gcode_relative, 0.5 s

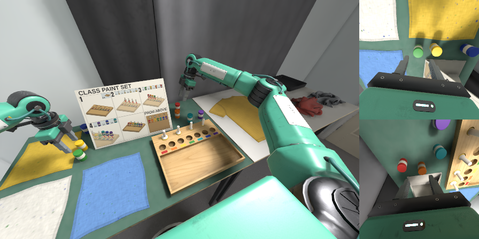R 726 -303 144, 0 30 -95, -100 0 0, 53. L 604 274 111, 1 -1 -100, 99 -17 1, 56. Base. Camera 133 -33 531, 69 -29 -66, -39 -92 0

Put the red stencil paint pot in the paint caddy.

T1 G91 G1 X50.1 Y-2.8 Z-44.6 A-2.8 B0.0 C0.2 S52.6
T2 G91 G1 X0.2 Y0.5 Z-0.3
